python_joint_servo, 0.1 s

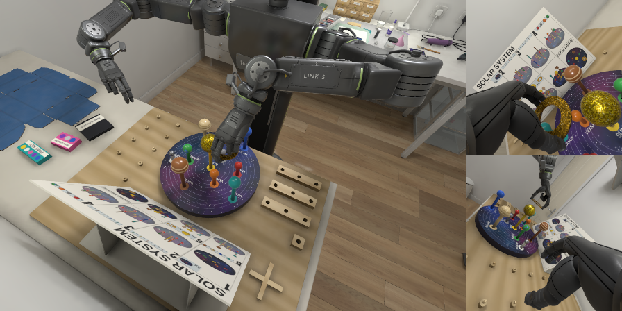R joints 76 89 -79 103 138 -55 -66, 454 -338 1010, 15 29 -95, 44 84 33, 59, tips 13 3 104, 20 75 105, 5 75 105, -8 34 56, -18 33 50. L joints 111 37 -102 115 69 -70 73, 515 65 1046, 0 0 -100, -98 19 0, 62, tips 14 -1 105, 18 -77 106, 4 -75 105, -9 -34 56, -18 -33 49. Torso joints 701. Base. Camera 847 221 1488, -57 -23 -79, -45 89 6
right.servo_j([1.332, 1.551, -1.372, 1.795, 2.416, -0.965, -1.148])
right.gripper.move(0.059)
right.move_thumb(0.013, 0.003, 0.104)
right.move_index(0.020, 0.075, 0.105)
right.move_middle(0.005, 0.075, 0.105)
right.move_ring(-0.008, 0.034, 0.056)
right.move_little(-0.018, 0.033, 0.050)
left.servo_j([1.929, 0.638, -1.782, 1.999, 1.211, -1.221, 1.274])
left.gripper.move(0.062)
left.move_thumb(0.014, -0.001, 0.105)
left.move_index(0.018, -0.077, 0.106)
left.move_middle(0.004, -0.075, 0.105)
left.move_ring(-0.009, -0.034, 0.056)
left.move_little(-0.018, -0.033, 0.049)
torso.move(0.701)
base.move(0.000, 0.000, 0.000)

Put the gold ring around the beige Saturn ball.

right.servo_j([1.334, 1.552, -1.370, 1.795, 2.415, -0.967, -1.145])
right.move_ring(-0.008, 0.034, 0.055)
left.servo_j([1.962, 0.565, -1.735, 2.070, 1.278, -1.185, 1.227])
left.gripper.move(0.047)
left.move_thumb(0.015, -0.015, 0.105)
left.move_index(0.017, -0.070, 0.106)
left.move_middle(0.005, -0.069, 0.105)
left.move_ring(-0.009, -0.034, 0.055)
torso.move(0.700)
base.move(0.000, 0.000, -0.001)
